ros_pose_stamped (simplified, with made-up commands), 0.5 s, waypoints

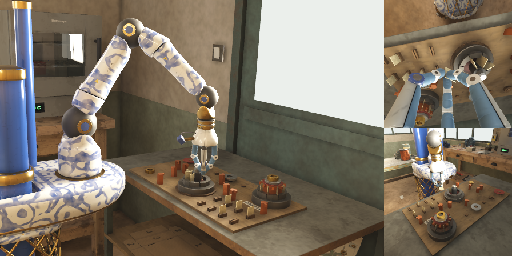R 411 -222 120, 4 4 -100, 66 75 6, 3, tips 0 -15 147, 6 2 145, -6 2 145. Base. Camera -486 -1284 583, 60 76 -23, 79 -61 5
pose: {position: {x: 0.4109, y: -0.2221, z: 0.1199}, orientation: {x: 0.353, y: 0.935, z: 0.027, w: 0.013}}
gripper: {position: 0.0028}
thumb: {thumb_x: 0.0000, thumb_y: -0.0155, thumb_z: 0.1472}
index: {index_x: 0.0060, index_y: 0.0018, index_z: 0.1446}
middle: {middle_x: -0.0062, middle_y: 0.0017, middle_z: 0.1447}
base: {forward: 0.0000, left: 0.0000, turn_left: 0.000}

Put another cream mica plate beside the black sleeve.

pose: {position: {x: 0.4296, y: -0.1810, z: 0.0994}, orientation: {x: 0.212, y: 0.976, z: 0.043, w: 0.008}}
gripper: {position: 0.0119}
index: {index_x: -0.0137, index_y: -0.0007, index_z: 0.1327}
middle: {middle_x: 0.0126, middle_y: 0.0012, middle_z: 0.1339}
base: {forward: 0.0002, left: 0.0000, turn_left: 0.000}
